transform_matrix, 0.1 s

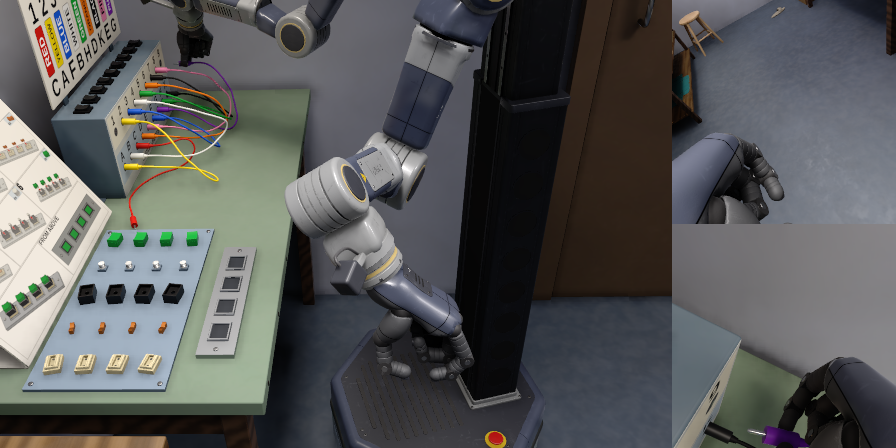R 471 -613 910, 25 7 -97, -31 -94 -14, 1, tips 15 34 106, 19 56 108, 7 45 63, -10 44 55, -22 42 51. L 260 537 956, 13 20 -97, 95 -29 7, 10, tips 18 -29 106, 18 -65 107, 6 -43 74, -10 -40 66, -22 -39 59. Base. Camera 445 1000 1531, -17 -79 -58, -97 23 -4
right matrix: 0.919 -0.305 0.248 0.471 -0.331 -0.941 0.067 -0.613 0.213 -0.144 -0.966 0.910; gripper: 0.001; thumb: 0.015 0.034 0.106; index: 0.019 0.056 0.108; middle: 0.007 0.045 0.063; ring: -0.010 0.044 0.055; little: -0.022 0.042 0.051
left matrix: 0.271 0.953 0.132 0.260 0.936 -0.293 0.196 0.537 0.226 0.071 -0.972 0.956; gripper: 0.010; thumb: 0.018 -0.029 0.106; index: 0.018 -0.065 0.107; middle: 0.006 -0.043 0.074; ring: -0.010 -0.040 0.066; little: -0.022 -0.039 0.059
base: 0.000 0.000 0.000

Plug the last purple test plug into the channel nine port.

right matrix: 0.882 -0.403 0.244 0.477 -0.425 -0.905 0.039 -0.615 0.205 -0.138 -0.969 0.911; gripper: 0.000; thumb: 0.016 0.041 0.102; index: 0.021 0.046 0.103; ring: -0.011 0.044 0.055; little: -0.021 0.041 0.051
left matrix: 0.271 0.953 0.132 0.260 0.936 -0.293 0.195 0.537 0.225 0.071 -0.972 0.956; index: 0.017 -0.064 0.107; little: -0.021 -0.039 0.058
